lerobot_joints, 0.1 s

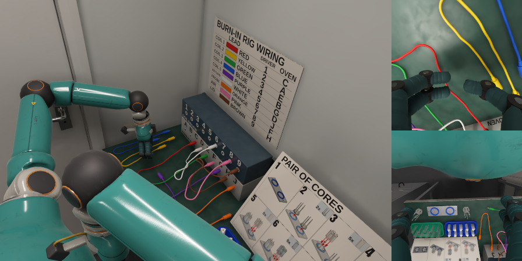R joints 156 56 -54 124 147 -98 26, 197 -63 326, 1 0 -100, 0 100 0, 126, tips 0 -75 146, 12 74 147, -12 74 147. L joints 86 106 -63 107 105 -72 -100, 468 424 54, 9 -10 -99, 56 83 -3, 17, tips 0 18 129, 12 -16 130, -12 -16 130. Torso joints 366. Base. Camera 169 -317 840, 43 63 -64, 85 -52 6
{"right_j1.pos": 155.8, "right_j2.pos": 56.0, "right_j3.pos": -54.4, "right_j4.pos": 123.8, "right_j5.pos": 146.7, "right_j6.pos": -98.3, "right_j7.pos": 25.7, "right_grip.pos": 100, "right_thumb_x.pos": 0.0, "right_thumb_y.pos": -74.9, "right_thumb_z.pos": 145.6, "right_index_x.pos": 11.5, "right_index_y.pos": 73.6, "right_index_z.pos": 146.7, "right_middle_x.pos": -11.5, "right_middle_y.pos": 73.6, "right_middle_z.pos": 146.7, "left_j1.pos": 85.7, "left_j2.pos": 106.2, "left_j3.pos": -63.1, "left_j4.pos": 107.3, "left_j5.pos": 105.1, "left_j6.pos": -72.4, "left_j7.pos": -100.2, "left_grip.pos": 13, "left_thumb_x.pos": 0.0, "left_thumb_y.pos": 17.7, "left_thumb_z.pos": 129.3, "left_index_x.pos": 11.5, "left_index_y.pos": -15.9, "left_index_z.pos": 130.3, "left_middle_x.pos": -11.5, "left_middle_y.pos": -16.1, "left_middle_z.pos": 130.2, "t1.pos": 366.0, "forward.pos": 0.0, "left.pos": 0.0, "turn_left.pos": 0.0}

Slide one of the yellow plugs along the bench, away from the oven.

{"right_j1.pos": 155.6, "right_j2.pos": 56.0, "right_j3.pos": -54.5, "right_j4.pos": 123.9, "right_j5.pos": 146.6, "right_j6.pos": -98.2, "right_j7.pos": 25.7, "right_grip.pos": 100, "right_thumb_x.pos": 0.0, "right_thumb_y.pos": -74.9, "right_thumb_z.pos": 145.6, "right_index_x.pos": 11.5, "right_index_y.pos": 73.6, "right_index_z.pos": 146.8, "right_middle_x.pos": -11.5, "right_middle_y.pos": 73.6, "right_middle_z.pos": 146.8, "left_j1.pos": 87.0, "left_j2.pos": 103.1, "left_j3.pos": -64.4, "left_j4.pos": 99.7, "left_j5.pos": 102.8, "left_j6.pos": -73.0, "left_j7.pos": -90.0, "left_grip.pos": 13, "left_thumb_x.pos": 0.0, "left_thumb_y.pos": 17.9, "left_thumb_z.pos": 129.4, "left_index_x.pos": 11.5, "left_index_y.pos": -16.1, "left_index_z.pos": 130.4, "left_middle_x.pos": -11.5, "left_middle_y.pos": -16.3, "left_middle_z.pos": 130.2, "t1.pos": 366.8, "forward.pos": 0.0, "left.pos": 0.0, "turn_left.pos": 0.0}
